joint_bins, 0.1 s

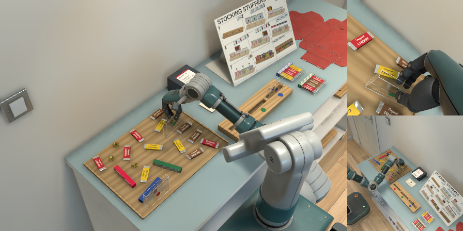R joints 35 37 -14 90 39 -80 8, 627 -296 78, -1 0 -100, 100 7 -1, 10, tips 15 33 125, 24 57 126, 6 58 126, -10 40 65, -21 40 59. Torso joints 719. Base. Camera -89 419 1149, 48 -49 -73, -72 -69 -2

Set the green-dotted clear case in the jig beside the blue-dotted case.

128 128 128 128 128 128 128 0 129 129 127 128 127 127 128 127 127 128 128 128 128 128 128 128 128 128 128
